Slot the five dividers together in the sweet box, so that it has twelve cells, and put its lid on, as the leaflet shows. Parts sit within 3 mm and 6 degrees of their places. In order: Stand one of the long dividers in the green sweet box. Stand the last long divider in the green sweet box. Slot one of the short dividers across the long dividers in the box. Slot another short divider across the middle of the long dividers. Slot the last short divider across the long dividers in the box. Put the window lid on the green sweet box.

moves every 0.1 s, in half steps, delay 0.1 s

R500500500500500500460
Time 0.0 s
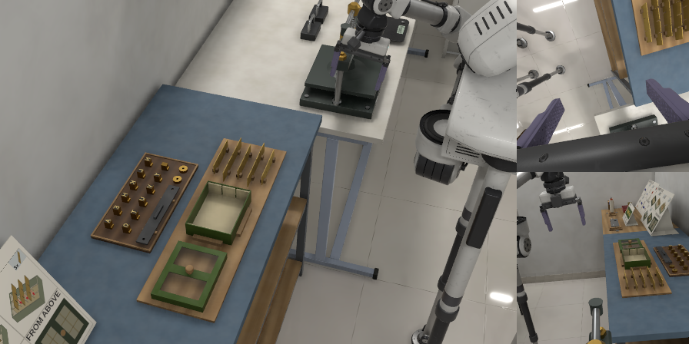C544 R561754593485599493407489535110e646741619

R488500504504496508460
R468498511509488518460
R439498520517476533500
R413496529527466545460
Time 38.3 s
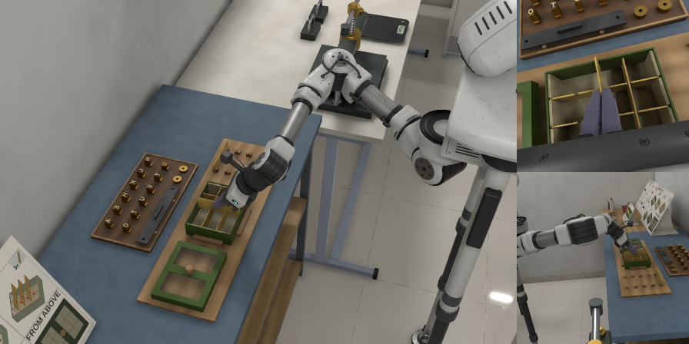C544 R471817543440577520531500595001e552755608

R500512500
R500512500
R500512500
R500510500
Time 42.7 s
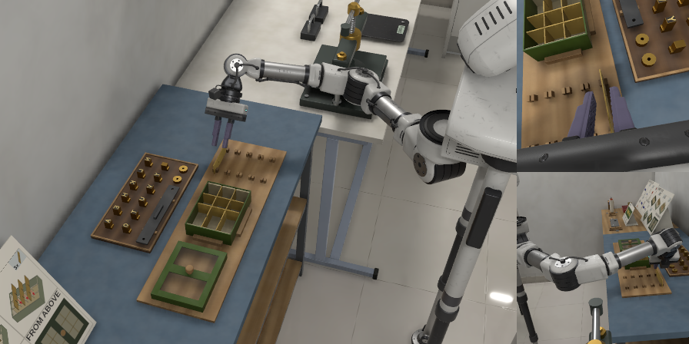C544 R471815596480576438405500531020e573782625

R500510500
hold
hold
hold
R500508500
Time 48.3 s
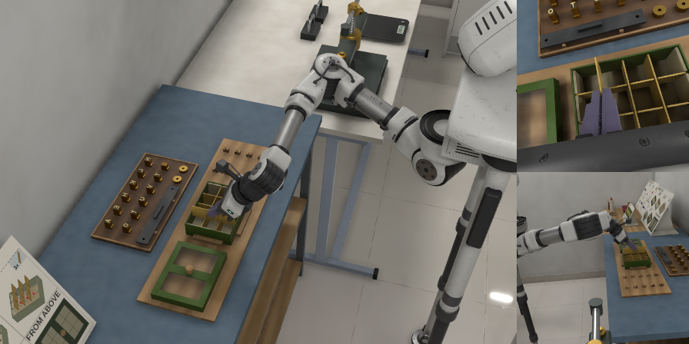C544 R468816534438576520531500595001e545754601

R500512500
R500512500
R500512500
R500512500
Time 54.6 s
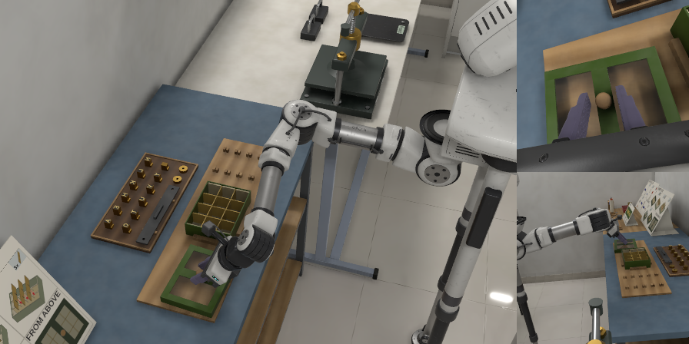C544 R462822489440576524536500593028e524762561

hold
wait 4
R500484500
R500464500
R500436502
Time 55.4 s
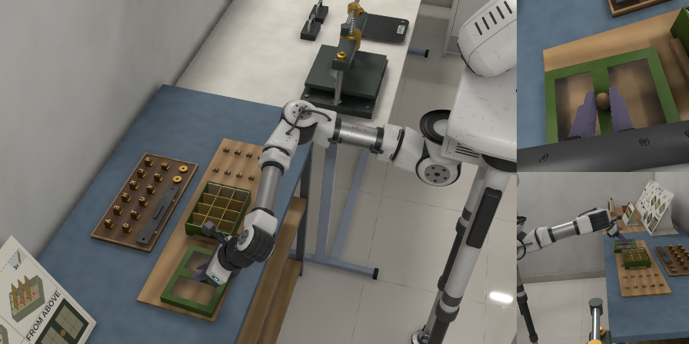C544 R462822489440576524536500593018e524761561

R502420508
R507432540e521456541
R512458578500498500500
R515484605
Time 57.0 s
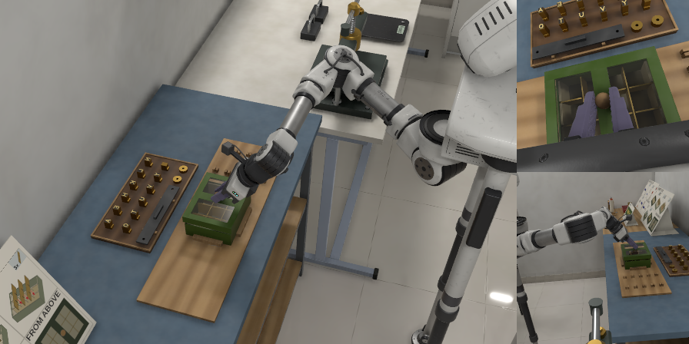C544 R471809543438576521532499595018e553753608

hold
hold
R498502500
R498508500498498500500
R498512498
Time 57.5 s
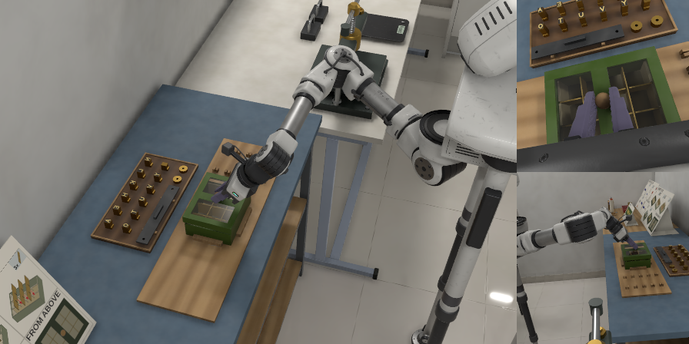C544 R471810543438575521532499595018e553753608

R500512500
R500510500
R500510500
R500512500
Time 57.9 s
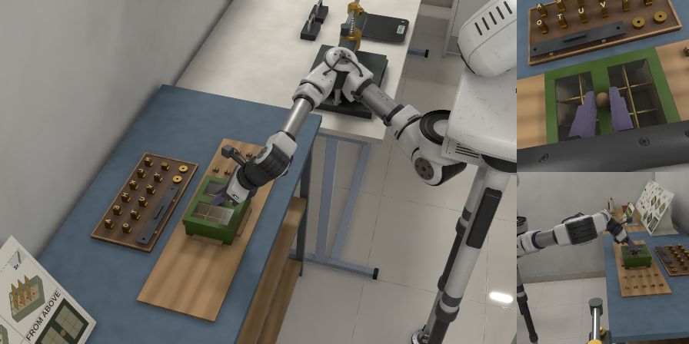C544 R471812543438576520531500595018e553754608

R500512500
R500512500
R500510500
R500510500
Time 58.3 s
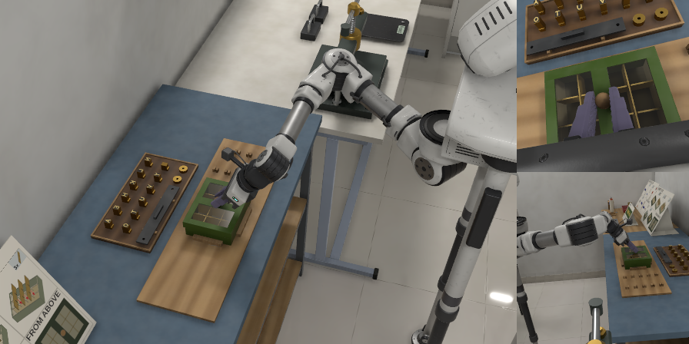C544 R471814543438576520531500595018e552756608

R500512500
hold
R500506500
hold
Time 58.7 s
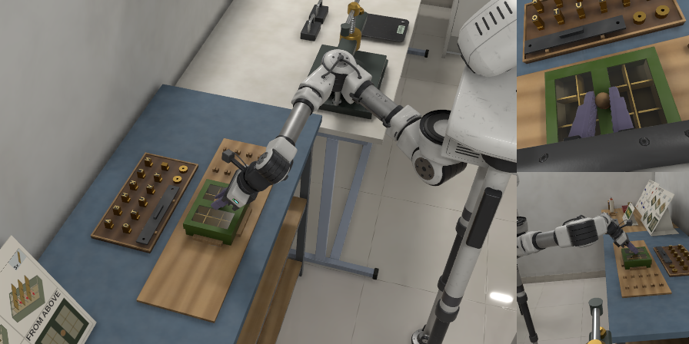C544 R471816543438575521531500595018e552756608

hold
R500500500500500500500
hold
hold
hold
R500502500500500500532
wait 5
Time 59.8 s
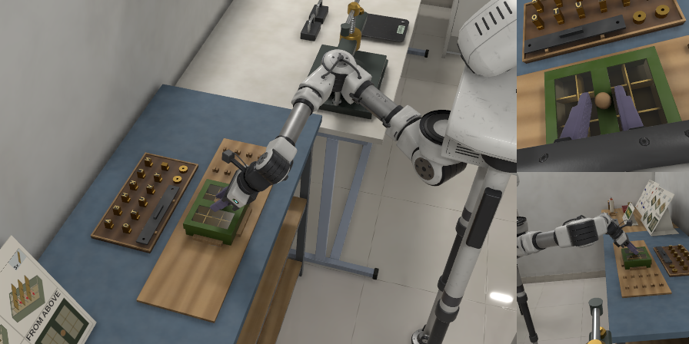C544 R471816543438575521531500595039e552756608

hold
hold
R500494500
R504482498500500498500
R510464496
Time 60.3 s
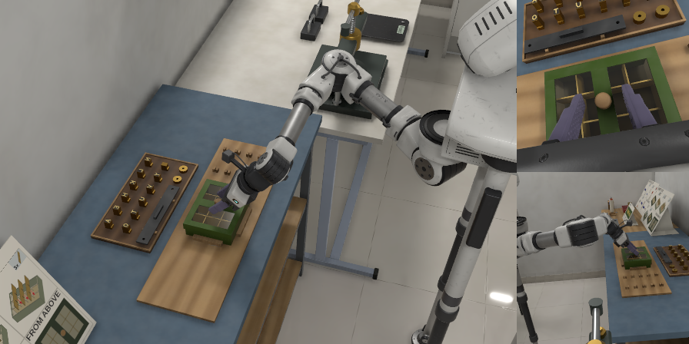C544 R471816543438575521531500595050e552756608

R518442495
R528428491
R540424487
R544430485e512486504
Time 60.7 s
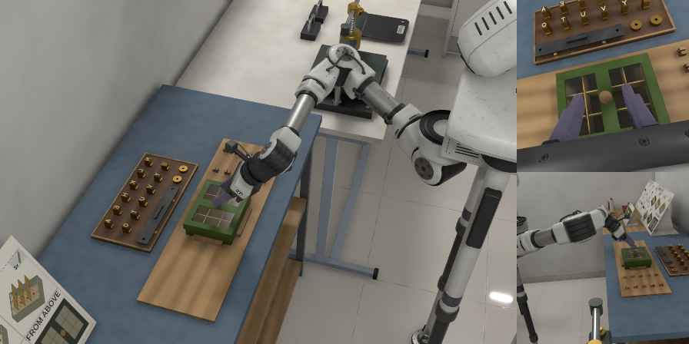C544 R473807542438576520531500595050e554751608

R542440487e506502506
R534452491e504500502
R524464493
R516476495
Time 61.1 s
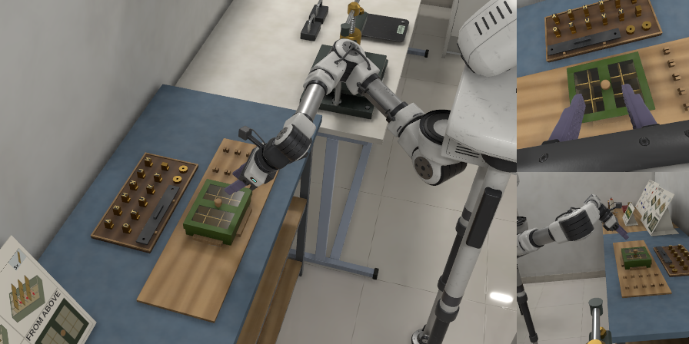C544 R482794539438576520531500595050e556749609

hold
R502498500
hold
hold
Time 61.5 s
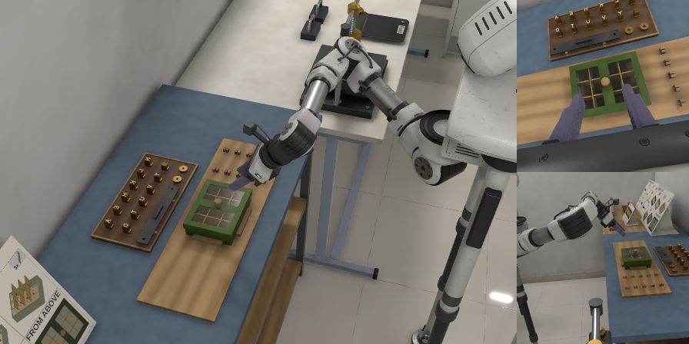C544 R485789538438576520531500595050e557747609

hold
hold
hold
hold
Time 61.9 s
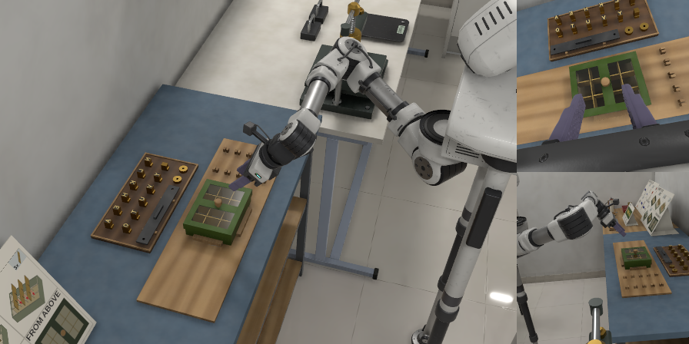C544 R485789538438576520531500595050e557747609

hold
hold
hold
hold
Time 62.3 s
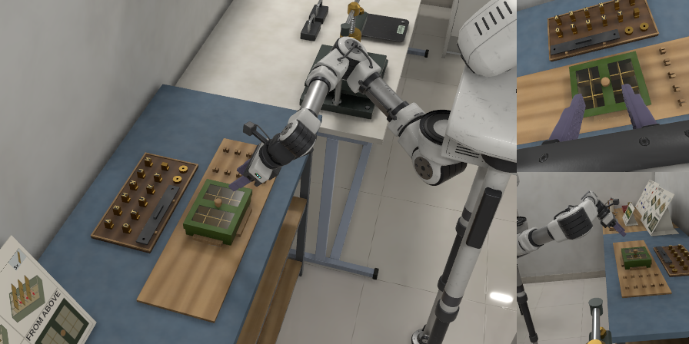C544 R485789538438576520531500595050e557747609

done
